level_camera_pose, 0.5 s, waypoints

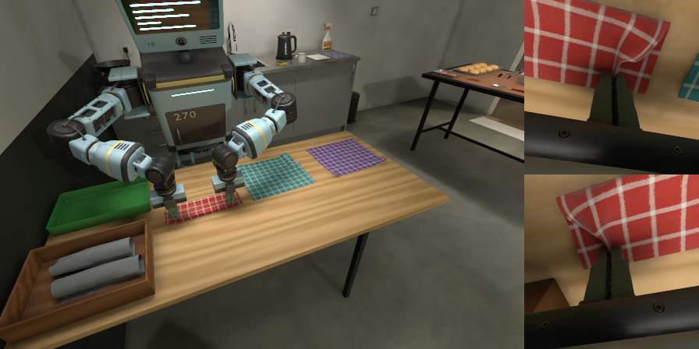R -346 651 657, -3 100 4, 94 1 34, 3. L -148 652 732, -2 100 6, 94 0 35, 3. Base. Camera 681, -2 59 81, 100 4 0
R414663414497600504594501534003 L463663433498600506594500535003 B500500500

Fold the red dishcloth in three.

R414664414497600504594501534006 L463665433498600506594500535005
